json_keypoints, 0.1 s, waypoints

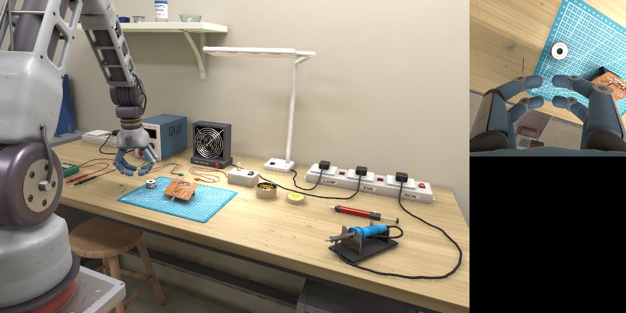R 776 162 70, 7 -1 -100, 43 -90 3, 12, tips 19 -14 131, 18 14 131, -18 14 131, -18 -14 131. Base. Camera 24 -494 441, 87 38 -31, 41 -91 3
{"arm": {"points": [768.3, 162.6, 190.0, 769.3, 176.3, 69.8, 783.2, 147.4, 70.8], "thumb": [18.6, -14.0, 130.8], "index": [18.4, 14.1, 131.0], "middle": [-18.4, 14.3, 130.5], "ring": [-18.4, -14.3, 130.9]}, "base": [0.0, 0.0, 0.000]}

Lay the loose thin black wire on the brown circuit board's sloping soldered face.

{"arm": {"points": [760.4, 214.6, 171.5, 761.0, 230.7, 51.6, 763.4, 199.1, 51.5], "thumb": [18.6, -14.8, 130.8], "index": [18.4, 13.7, 131.0], "middle": [-18.4, 13.9, 130.6]}, "base": [0.0, 1.0, 0.000]}
